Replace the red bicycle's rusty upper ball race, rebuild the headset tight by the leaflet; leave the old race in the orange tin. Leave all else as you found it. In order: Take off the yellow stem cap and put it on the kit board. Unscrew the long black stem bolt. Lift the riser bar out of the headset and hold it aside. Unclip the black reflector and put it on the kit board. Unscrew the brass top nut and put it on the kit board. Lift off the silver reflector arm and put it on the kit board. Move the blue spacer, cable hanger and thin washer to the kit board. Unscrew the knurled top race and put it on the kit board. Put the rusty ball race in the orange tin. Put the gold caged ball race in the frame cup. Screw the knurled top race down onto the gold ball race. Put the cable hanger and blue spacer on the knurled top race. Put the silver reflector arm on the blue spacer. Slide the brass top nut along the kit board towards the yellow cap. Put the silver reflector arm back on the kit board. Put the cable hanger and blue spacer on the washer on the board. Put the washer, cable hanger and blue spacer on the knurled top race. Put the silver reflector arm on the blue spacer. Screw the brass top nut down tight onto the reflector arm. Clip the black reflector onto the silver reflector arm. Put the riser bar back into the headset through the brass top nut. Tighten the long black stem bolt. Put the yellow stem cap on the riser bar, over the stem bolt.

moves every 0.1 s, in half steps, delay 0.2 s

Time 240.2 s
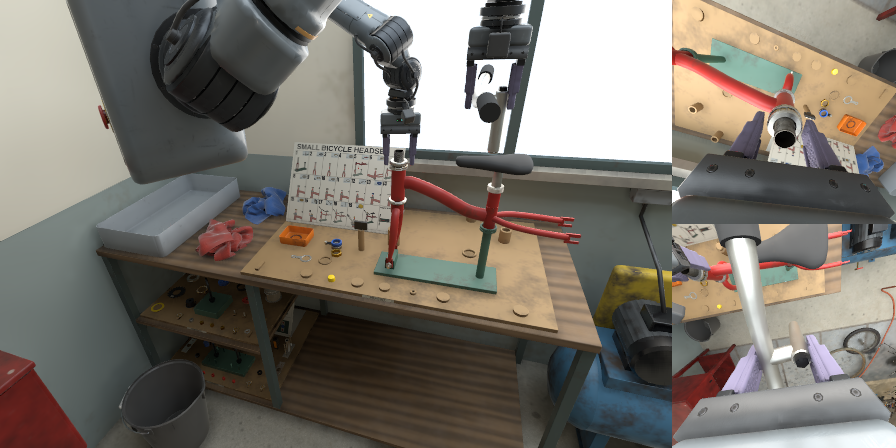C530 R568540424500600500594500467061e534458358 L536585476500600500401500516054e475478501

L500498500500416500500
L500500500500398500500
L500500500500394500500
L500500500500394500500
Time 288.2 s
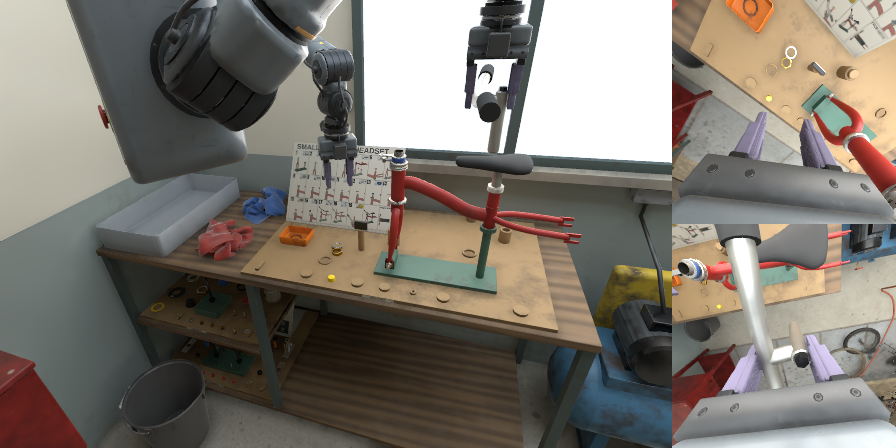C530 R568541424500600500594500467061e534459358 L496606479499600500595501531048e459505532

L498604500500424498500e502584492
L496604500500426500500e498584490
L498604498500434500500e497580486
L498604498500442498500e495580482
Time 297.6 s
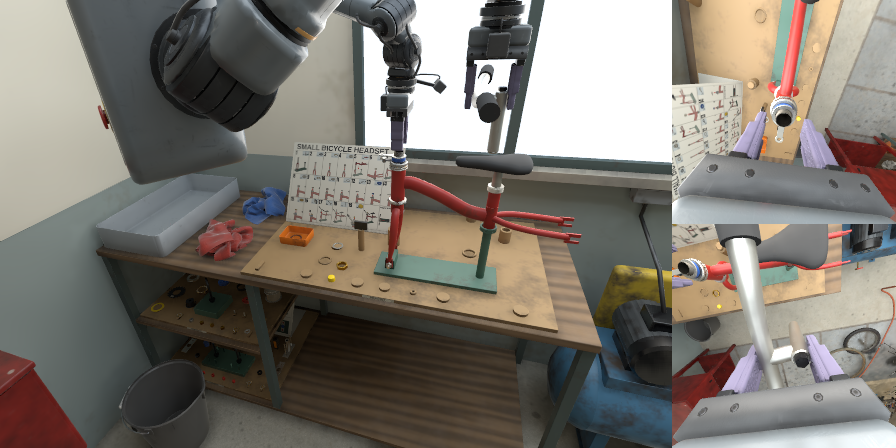C530 R568540424500600500594500467061e534458358 L536574475500600500467500406049e472480507

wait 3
L500516500
L500530500
L500530500
L500520500
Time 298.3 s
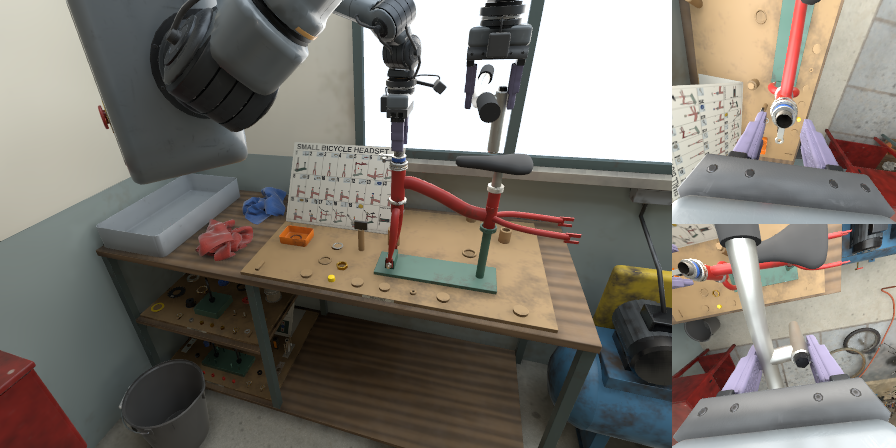C530 R568540424500600500594500467061e534458358 L536576475500600500467500405049e473482508

L500510500
hold
hold
L500500500500498500460
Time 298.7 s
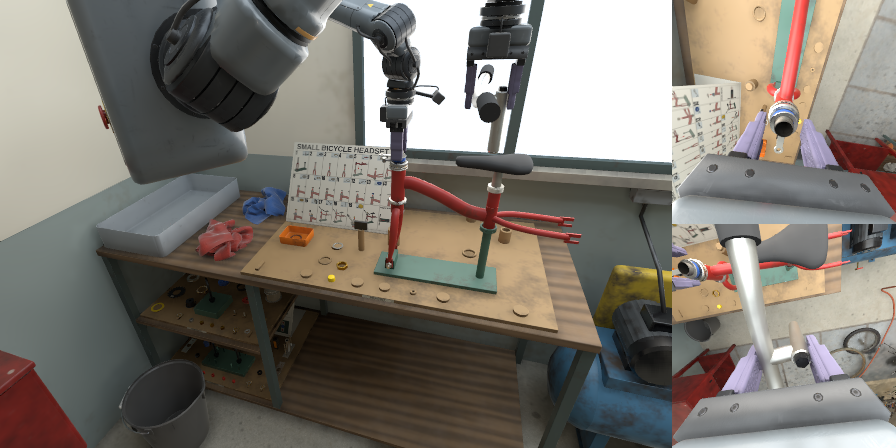C530 R568540424500600500594500467061e534458358 L535580475500600500467500405049e474484508

L500500500500498500460
L502500500500500500460
hold
hold
L500500500500500500463
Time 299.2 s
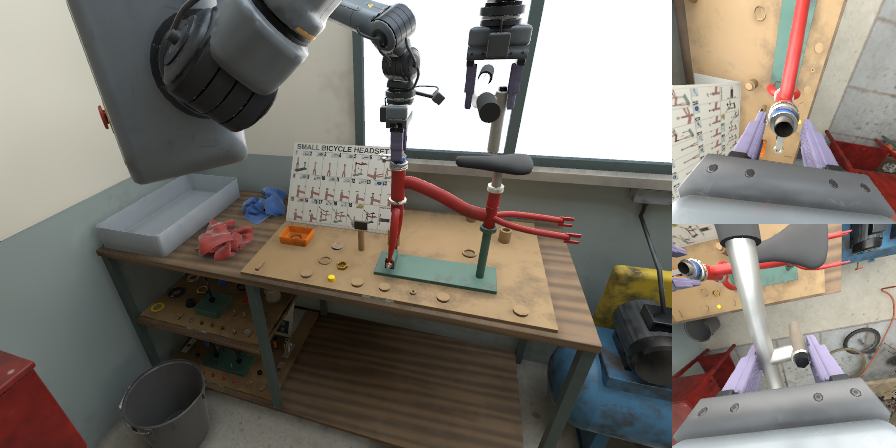C530 R568540424500600500594500467061e534458358 L536580475500600500468500405043e474484508

hold
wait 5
L500480500
L500460500
L496450502
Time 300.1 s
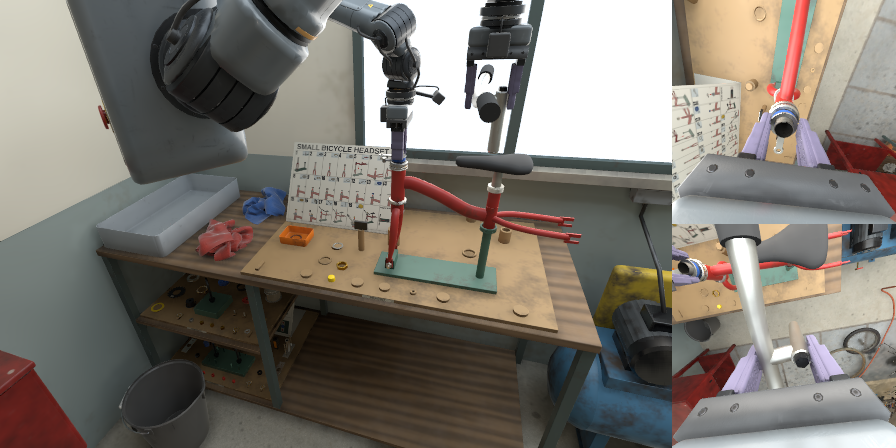C530 R568540424500600500594500467061e534458358 L536580475500600500468500405037e473483508

L486450503e480462503
L453462512
L421478523
L401492528
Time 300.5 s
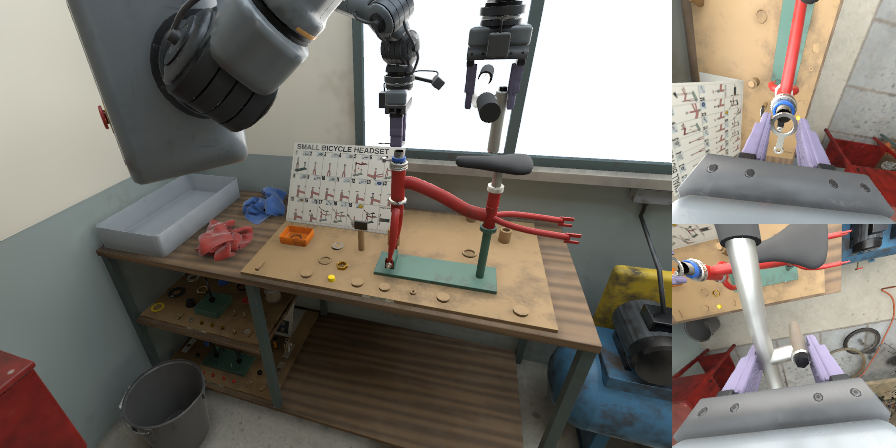C530 R568540424500600500594500467061e534458358 L533569476501600500468500405037e468475511

L397498527500500502500
L397500525
L399506526
L401524526
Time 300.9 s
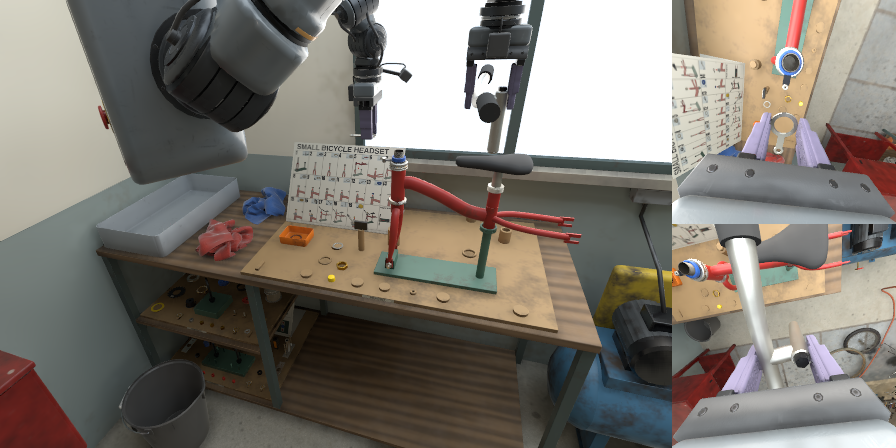C530 R568540424500600500594500467061e534458358 L511568482501600500468500405037e453473526

L409542522
L425566517e468530535
L441584513e487540525
L456594510
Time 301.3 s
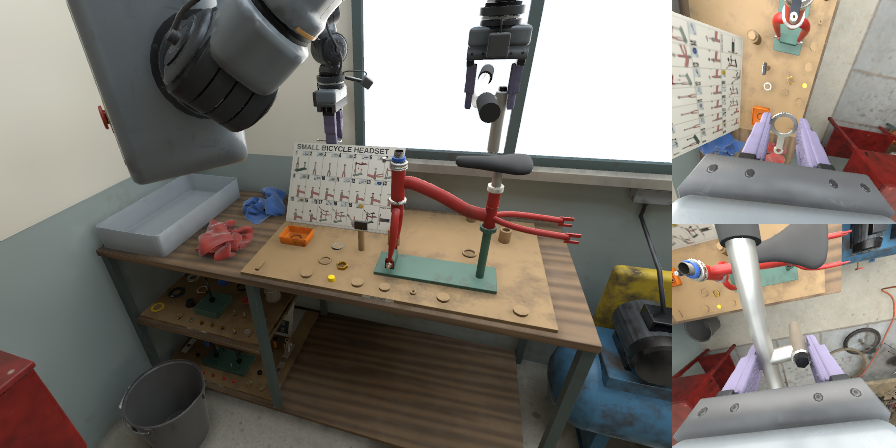C530 R568540424500600500594500467061e534458358 L491574487500600500468500405037e442478536

L466600506
L472602505
L472602505
L472600505e501586516
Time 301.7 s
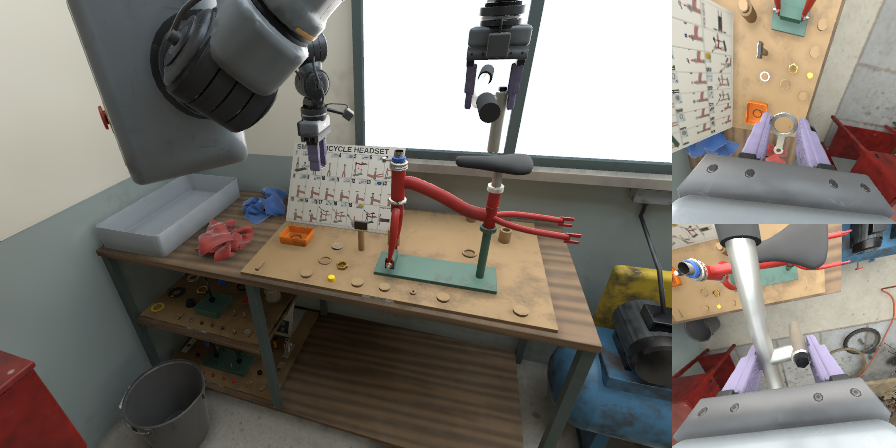C530 R568540424500600500594500467061e534458358 L481596489500600500468500405037e444491540

L470600507e493592516
L470602507500502500500e483596515
L470602507e479592511
L470602505e472594507
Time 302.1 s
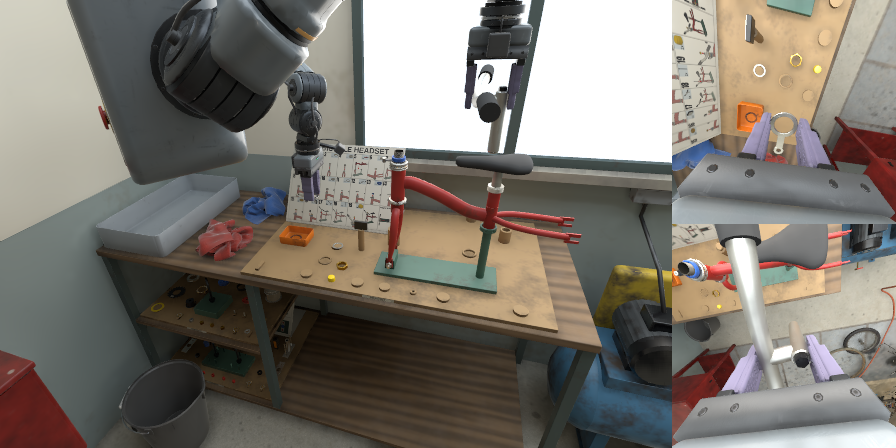C530 R568540424500600500594500467061e534458358 L475618490500600500468500405037e443511543

L472602505e472586503
L476602505500500498500e480572495
L482602503e476578491
L490598502e483574485
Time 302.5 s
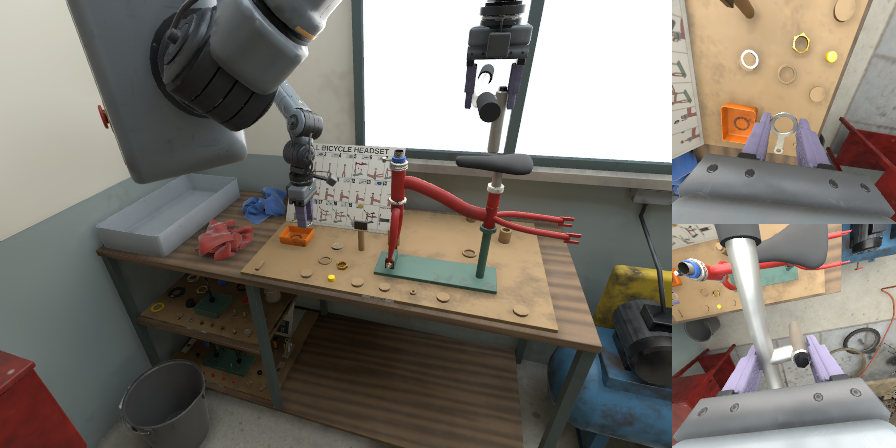C530 R568540424500600500594500467061e534458358 L468641492499600500467500406037e438530543

L494590502
L502566500
L502546500
L502532500
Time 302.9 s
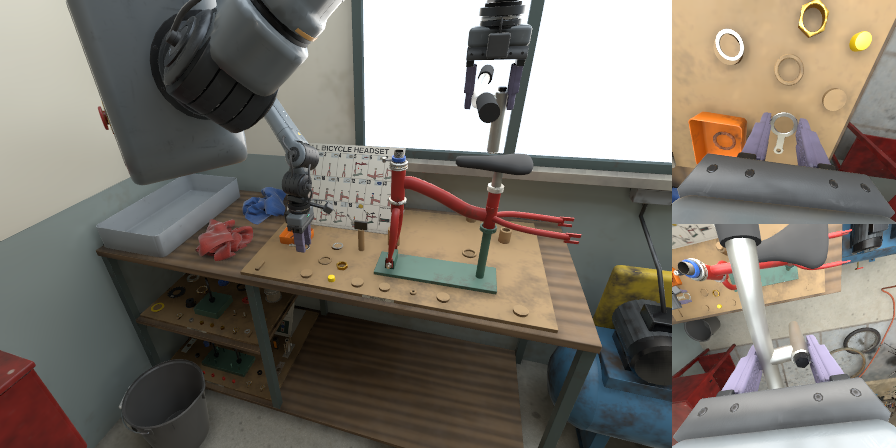C530 R568540424500600500594500467061e534459358 L466662492500600500467500406037e436543540

L500524500500500500513
L502512500
hold
hold
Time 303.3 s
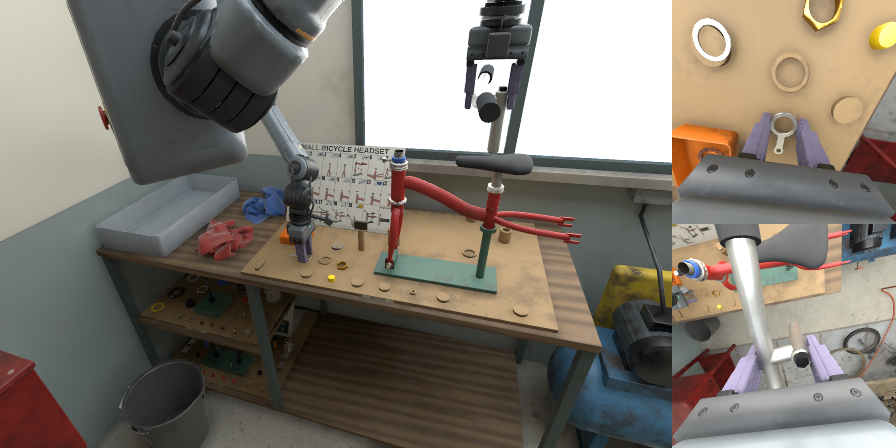C530 R568540424500600500594499467061e534459358 L466669492500600500467500406037e437546538

L500500500
hold
hold
L500476500
L502448500
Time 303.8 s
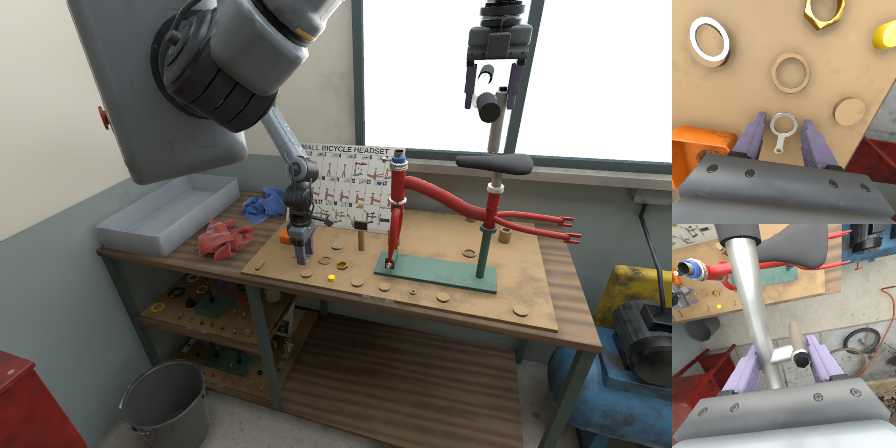C530 R568540424500600500594500467061e534459358 L466669492500600500467500406050e437546538

L510422500
L518406499
L524400497
L526398495e514442511
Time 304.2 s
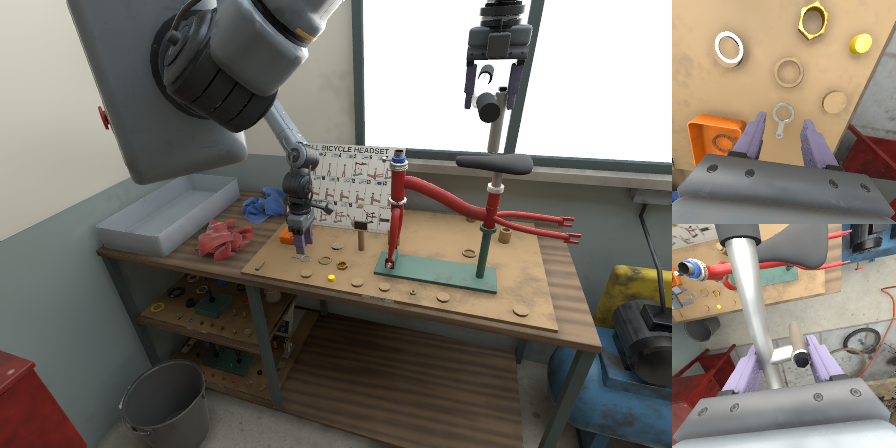C530 R568540424500600500594500467061e534459358 L467653492500600500467500406050e436538542

L526396495e516438509
L528396495500500500497e516438505
L528396495e514436505
L528396495
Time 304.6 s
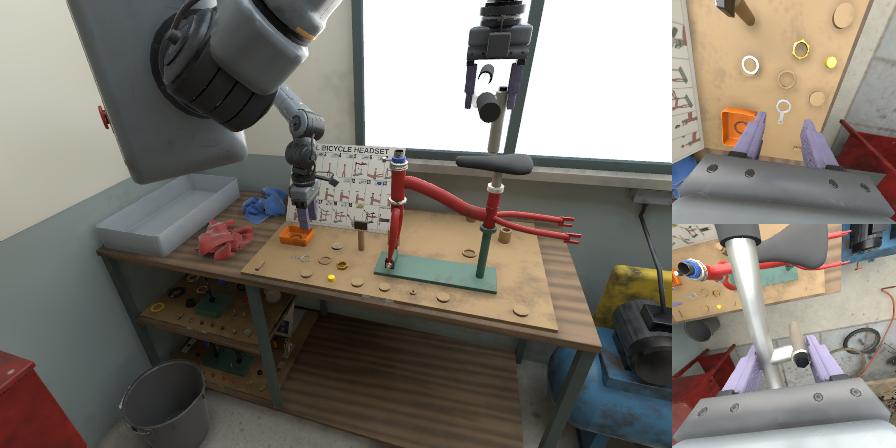C530 R568540424500600500594500467061e534458358 L473630491501600500467500406050e438524545

L530396495
Re498498500 L528396495e516428495
L528396495e517408489
L528396495e515400481
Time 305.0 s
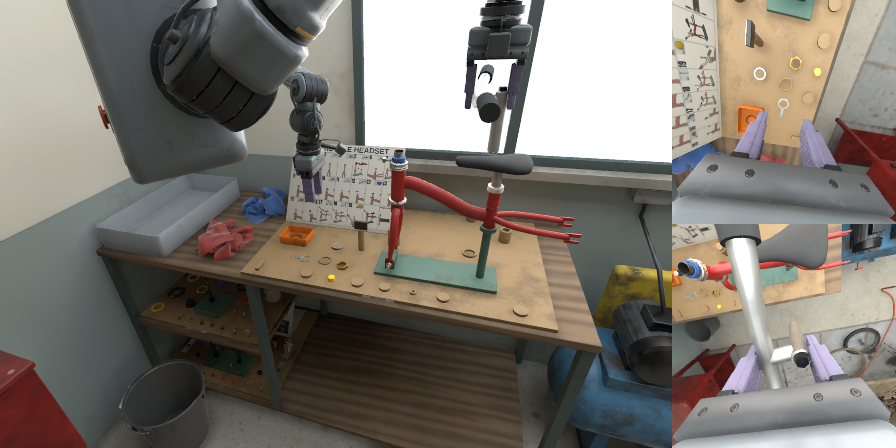C530 R568540424500600500594500467061e534458358 L479607489501600500467500406047e440510545

L528396495e507396476
L528398495e499404476
L538402492e504408466
L553410488500500502497e514424463
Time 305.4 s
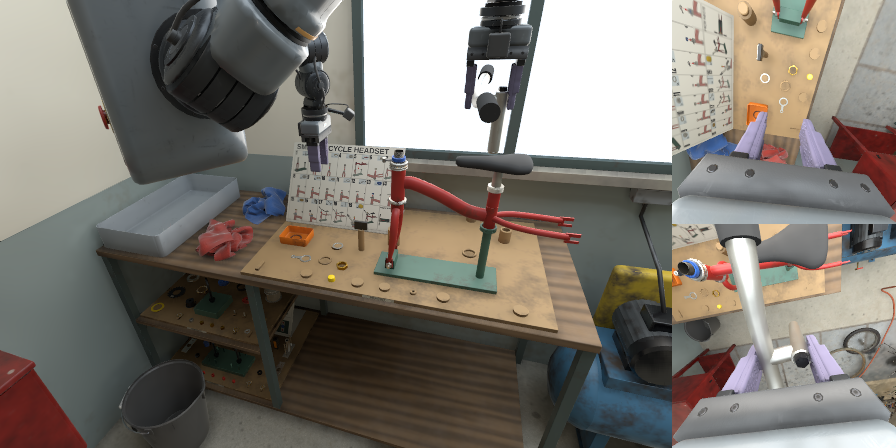C530 R568540424500600500594500467061e534458358 L485585488501600500467500406047e441488541

L571428483e532452459
L587450480e550472454
L599472476
L603490475
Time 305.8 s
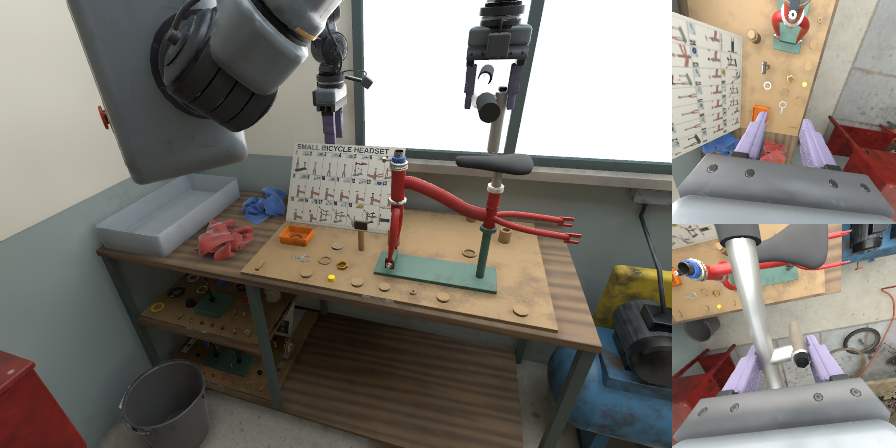C530 R568540424500600500594499467061e534458358 L500568485499600500467500406044e448476531

L603500473
L603504473
L601508474
L591514478
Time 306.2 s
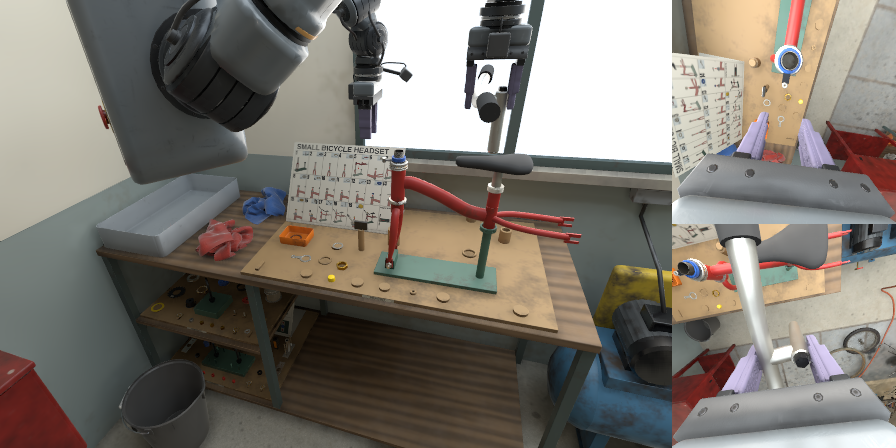C530 R568540424500600500594499467061e534458358 L522567479499600500467500406044e463477518

L559530487
L524538495
L504528500
hold
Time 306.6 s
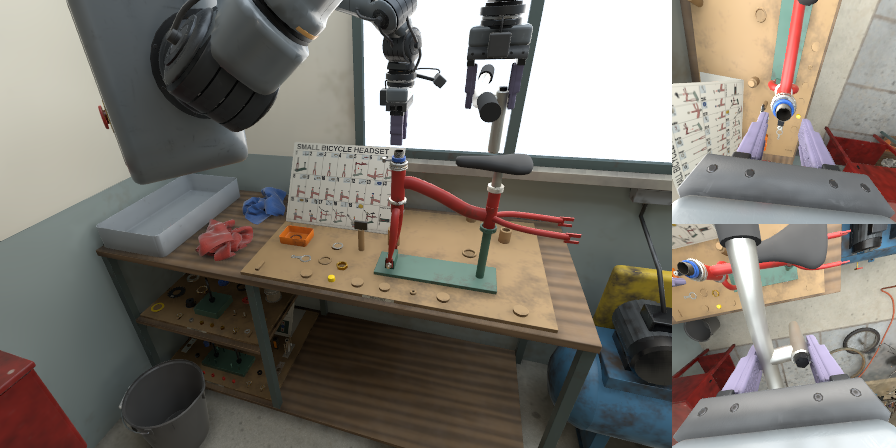C530 R568540424500600500594499467061e534458358 L535573475499600500467500406044e473481508

L502500500
hold
hold
hold
hold
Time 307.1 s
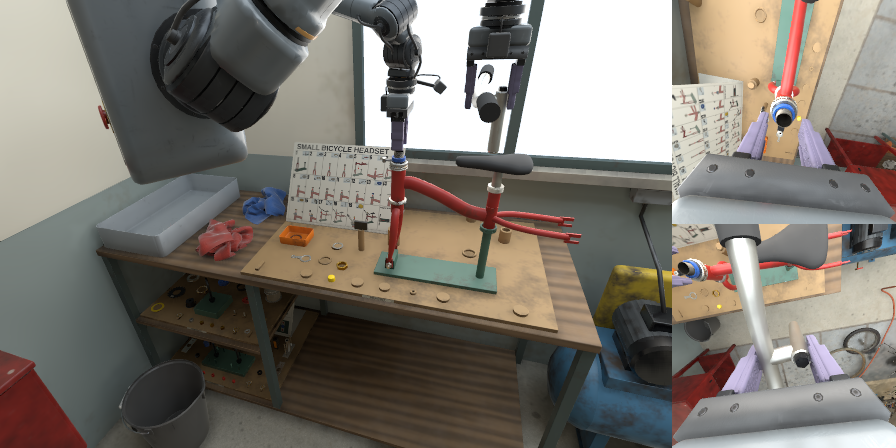C530 R568540424500600500594500467061e534458358 L536574475500600500467500406044e473482508

L500520500
L500538500500498500500
L500538500
L502526502
L502520502
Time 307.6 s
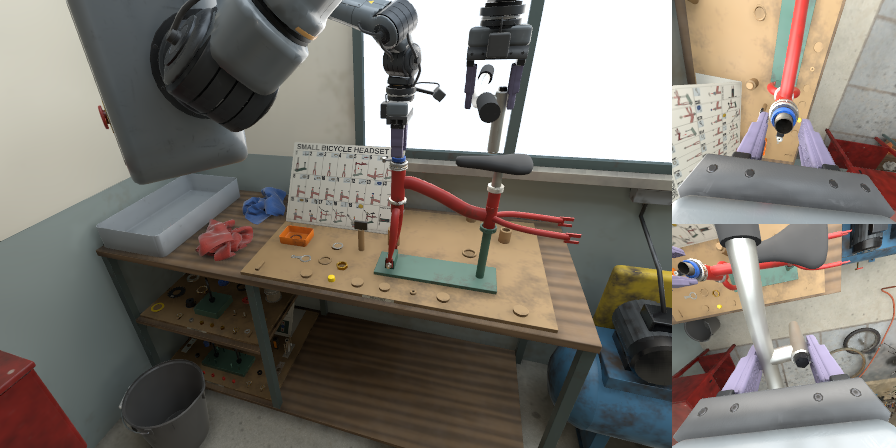C530 R568540424500600500594500467061e534458358 L535580475500600500468500405044e474486508

L500516500
L500510498
hold
hold
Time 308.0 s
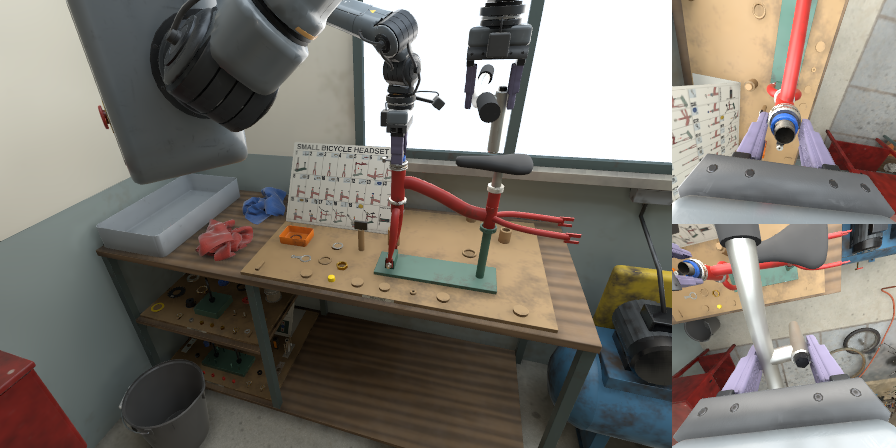C530 R568540424500600500594500467061e534458358 L536584475500600500468500405044e475488509

L500500500500500500460
L500500500500500500460
L500500500500500500460
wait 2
L500500500500500500490
L500500500500500500490
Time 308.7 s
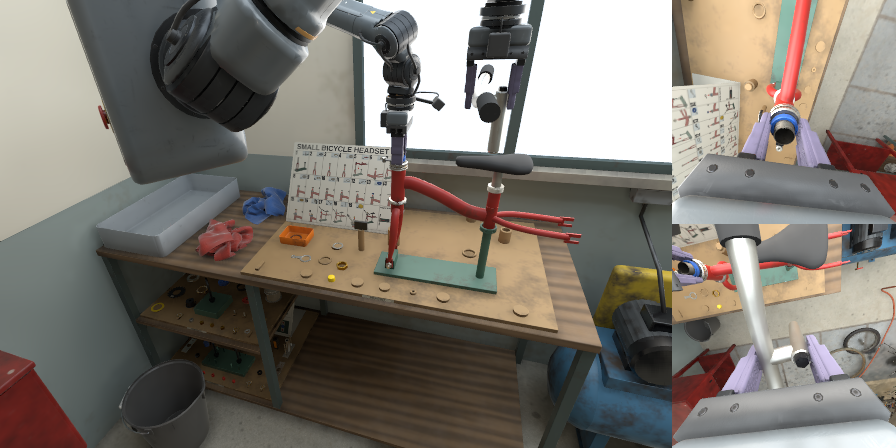C530 R568540424500600500594500467061e534458358 L536584475500600500468500405035e475488509

L500500500500500500490
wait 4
L502482500
L502462500
L500452500e490466496
L498452502
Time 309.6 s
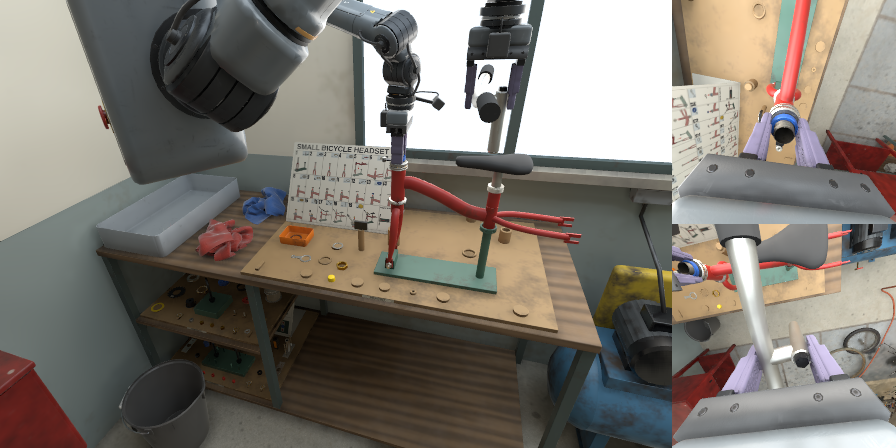C530 R568540424500600500594500467061e534458358 L536581475500600500468500405035e474486509

L486450509
L469452521
L440470535
L418490548
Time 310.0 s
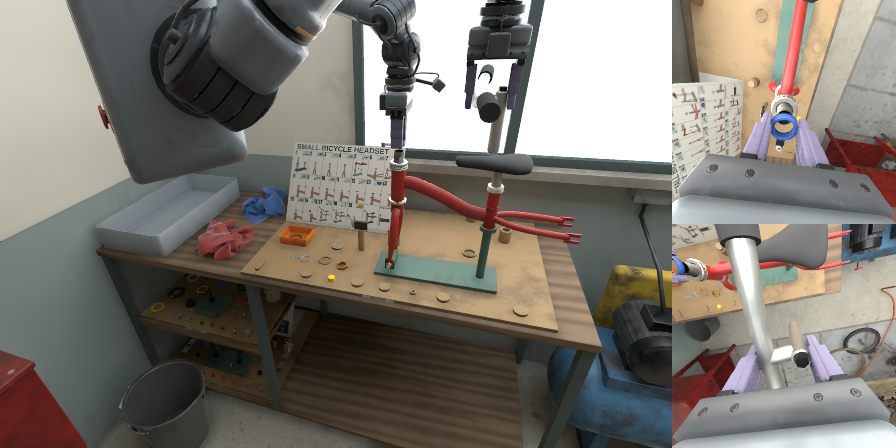C530 R568540424500600500594500467061e534458358 L533570477500600500468500405035e469478511

L410502554
L410510552
L416530550
L426552547e446522552
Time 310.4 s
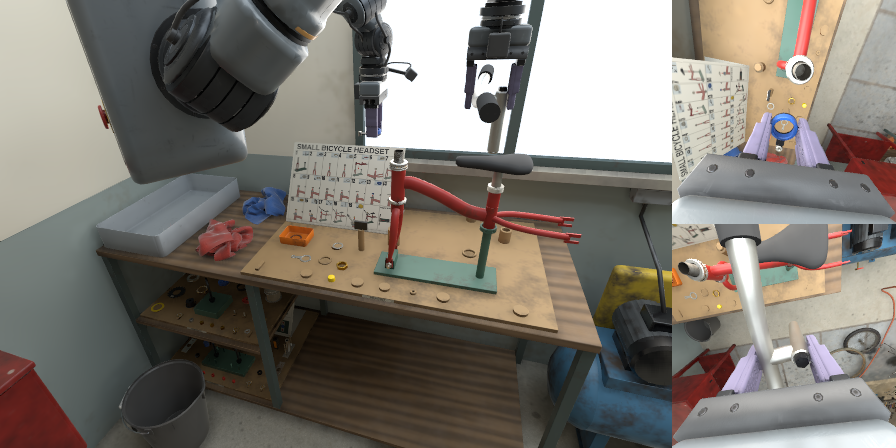C530 R568540424500600500594500467061e534458358 L516568487500600500468500405035e454477527

L446574536e466532539
L465590526e487546527
L477600519e501554520
L483604517e507560516
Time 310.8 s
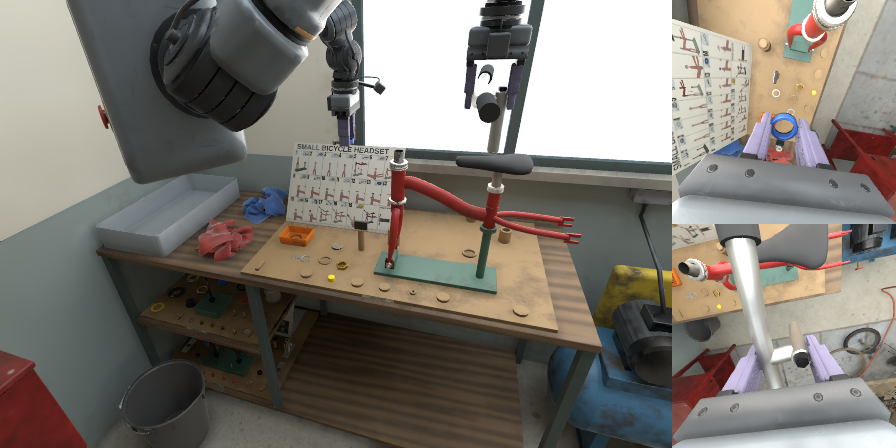C530 R568540424500600500594500467061e534458358 L501581496500600500468500405035e446484536

L485604515e509560512
L485604513e510558508
L487602513e504572510
L487602515e495586512
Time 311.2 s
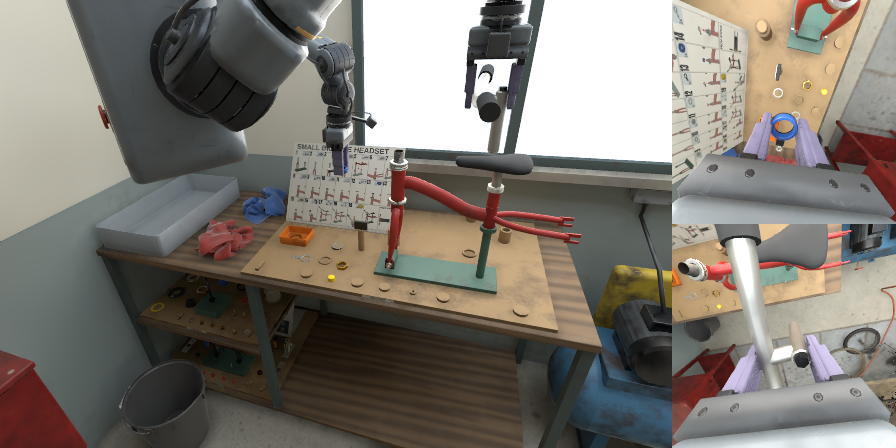C530 R568540424500600500594499467061e534458358 L497604500499600500468500405035e449498539

Re498498500 L485604515
L485604515e492584504
L489602514500502498500
L487604511
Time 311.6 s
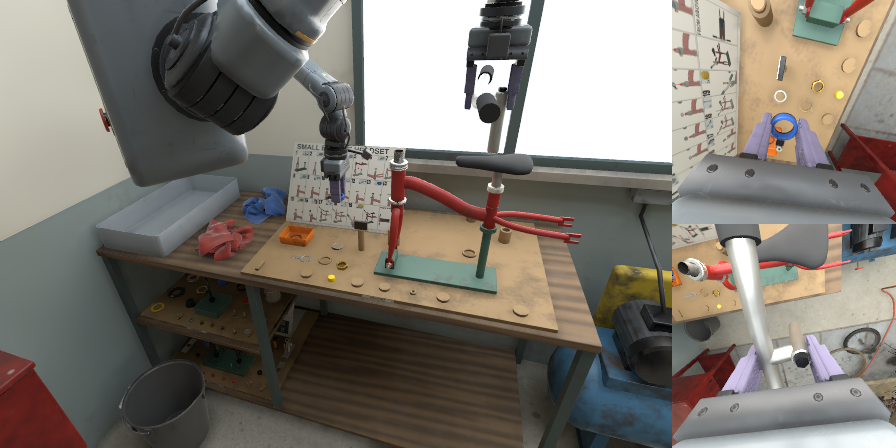C530 R568540424500600500594500467061e533458358 L494627503499600500468500405035e448516540

L494600506e495578488
L500594504e495578484
L500576500e503554482
L502552500
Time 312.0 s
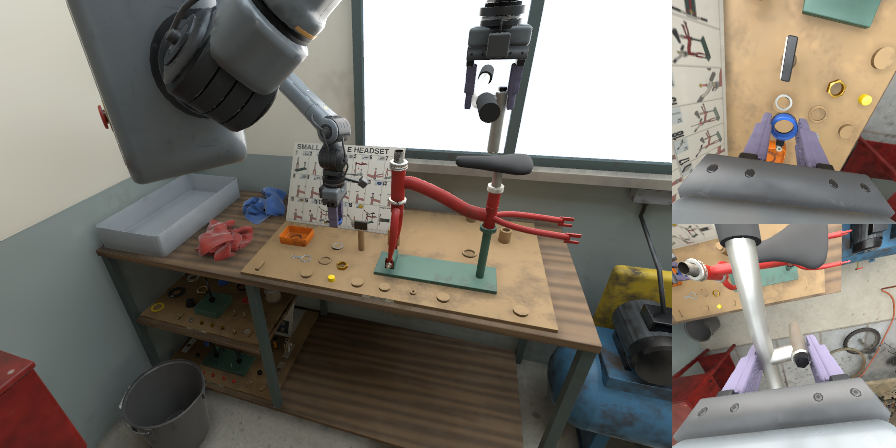C530 R568540424500600500594499467061e534458358 L492650505499600500467500406035e448533537

L502524502
L502506500
hold
hold
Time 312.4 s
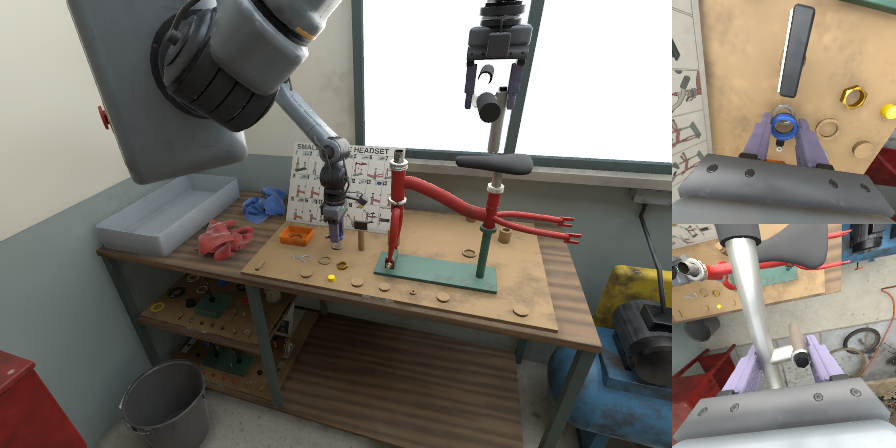C530 R568540424500600500594500467061e533458358 L492660505500600500467500406035e449537535

hold
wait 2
L500514500
L500526500
L498526500
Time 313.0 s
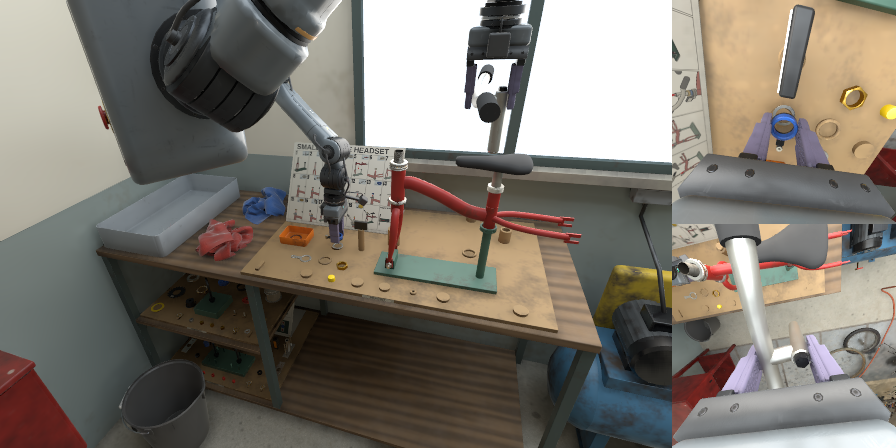C530 R568540424500600500594500467061e533458358 L492661506500600500467500406035e449538535

L500518500
L500514502
L500512500
hold
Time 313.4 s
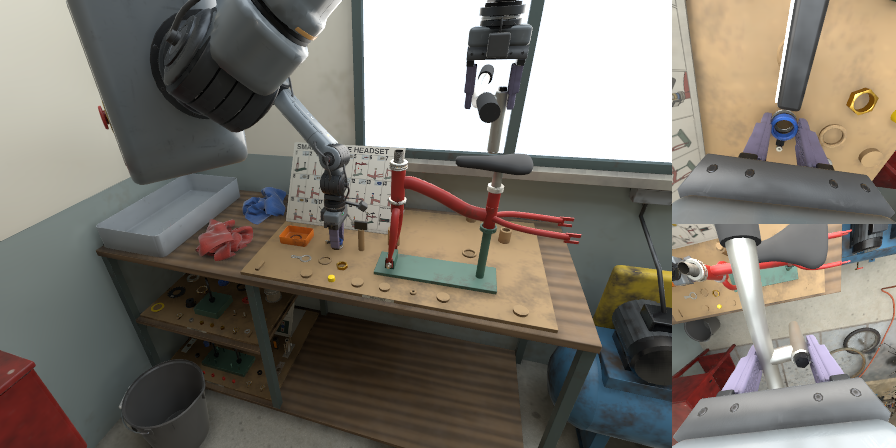C530 R568540424500600500594500467061e533458358 L492666506500600500467500406035e449541533

L502502500
hold
hold
hold
hold
